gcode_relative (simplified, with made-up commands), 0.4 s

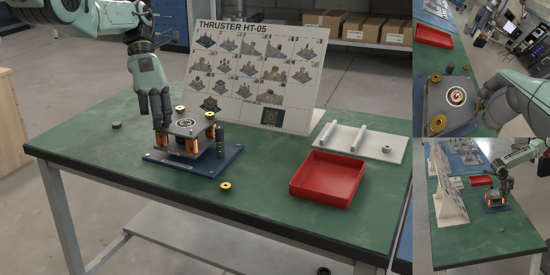R 594 185 109, 1 0 -100, -50 -86 0, 14, tips 22 40 148, 31 72 149, 7 74 149, -14 52 67. Base. Camera 18 -589 565, 60 64 -47, 71 -71 -5

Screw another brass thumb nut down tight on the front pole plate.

G91 G1 X0.0 Y0.4 Z0.1 A0.1 B-0.3 C15.9 S17.9
M100 (thumb) 0.6 -8.7 2.5
M100 (index) 0.6 5.4 1.4
M100 (middle) 0.0 6.1 1.8
